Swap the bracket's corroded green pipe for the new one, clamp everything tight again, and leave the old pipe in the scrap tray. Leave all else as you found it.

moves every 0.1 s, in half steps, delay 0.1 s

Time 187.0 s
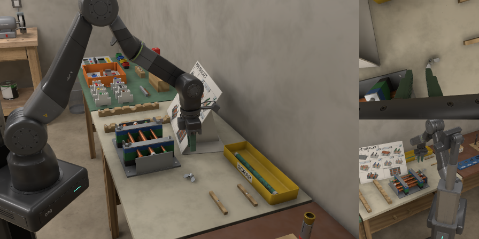C527 R518660499513599503526500403045e444536489

R499508482513466468500
R499510484512474475500
R497510483512478479500
R495508482511478481500
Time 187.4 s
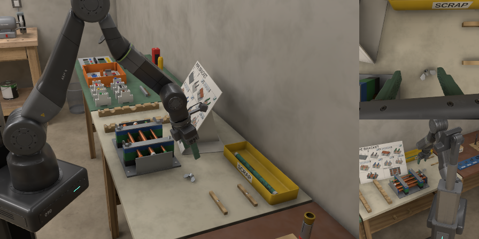C527 R518663496532593518548500412066e443534484

R496510485511478481500
R495512487513478482500
R495512487515478483500
R494514489515476483500
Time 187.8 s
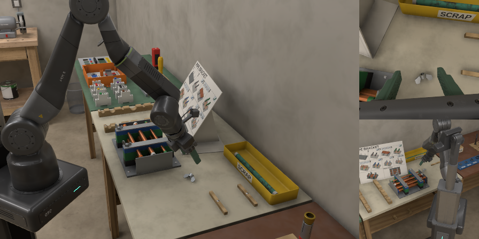C527 R517665493540586531560500420066e444534478

R495522491517476482500
R497532492517478483500
R498540495511486490500
R499546497
